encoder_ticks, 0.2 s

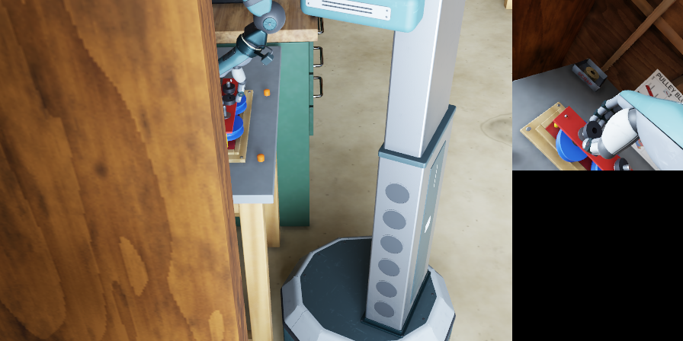R joints -29 69 135 -60 0, 346 176 989, 0 0 -100, 88 48 0, 27, tips 15 24 124, 24 66 125, 6 66 125. Torso joints 966. Base. Camera -408 1299 1847, 40 -66 -63, -87 -48 -6
1718,2830,3583,1360,2051,27,15,24,124,24,66,125,6,66,125,966,0,0,2048

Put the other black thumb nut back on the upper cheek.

1729,2831,3558,1384,2051,13,16,36,122,23,59,123,6,60,123,966,0,0,2048
